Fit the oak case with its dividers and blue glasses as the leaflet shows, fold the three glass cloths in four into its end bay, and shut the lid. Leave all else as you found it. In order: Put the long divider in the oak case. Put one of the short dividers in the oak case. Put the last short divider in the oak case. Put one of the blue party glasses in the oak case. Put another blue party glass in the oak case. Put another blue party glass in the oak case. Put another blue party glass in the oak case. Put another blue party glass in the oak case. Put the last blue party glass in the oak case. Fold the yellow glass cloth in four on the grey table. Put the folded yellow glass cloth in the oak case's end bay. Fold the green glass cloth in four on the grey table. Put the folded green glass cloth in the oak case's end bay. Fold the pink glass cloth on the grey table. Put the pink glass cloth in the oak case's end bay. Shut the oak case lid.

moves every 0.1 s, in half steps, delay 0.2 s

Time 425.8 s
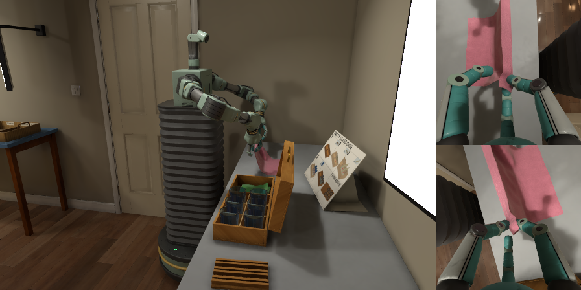C517 R547634655512585551548540422017t500495644i507507645m471517647e492559579 L560634713488582444406472479019t500505644i533481647m494492644e549573813

hold
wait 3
R502498499501500502500 L502498501
R510498497 L508500500502502501500
R524502495499498504500 L522504496503502503500
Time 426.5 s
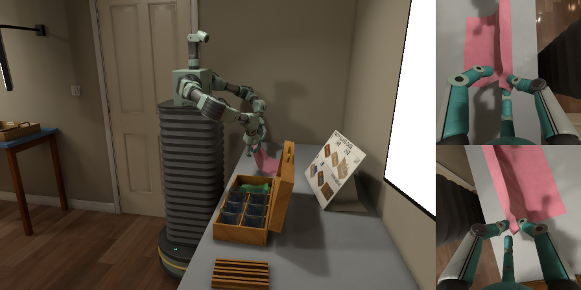C517 R545635655512585551548540422017t500495644i507507645m471517647e491560579 L559635713488582444406472479019t500505644i533481647m494492644e548574813

R535506492499498504500e534498517 L533506493505504505500
R547510489498498507500 L545512489505504505500
R554514487498498509500 L554514487506504507500
R557520488497496511500 L556520486508504506500
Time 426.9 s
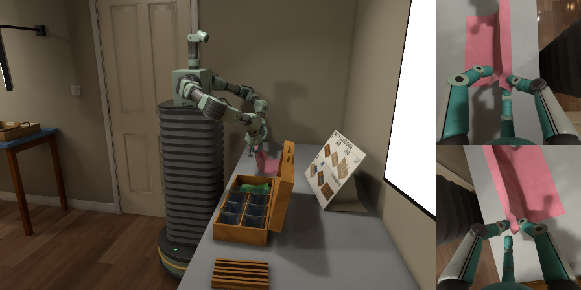C517 R548635654510585551548541422017t500495644i507507645m471517647e494560580 L561636713486582445407471480019t500505644i533481647m494492644e550573811

R559524488497496511500 L557526488508506506500
R557528488495496512500 L555530489508506506500
R555532489495496512500 L553532489508506508500
R551534490495494512500 L551532488508506508500
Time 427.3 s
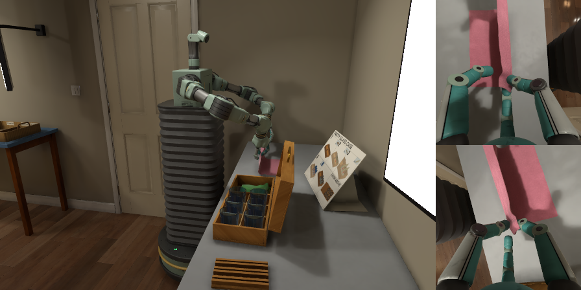C517 R557639652504586551547543423017t500495644i507507645m471517647e501561584 L570639710482584448407468481019t500505644i533481647m494492644e554573804

R549536490495494512500 L549534490508506508500
R545536491495494512500 L545534491510508507500
R543536492493496512500 L542536492510508507500
R540536493493496512500 L537536492510508507500
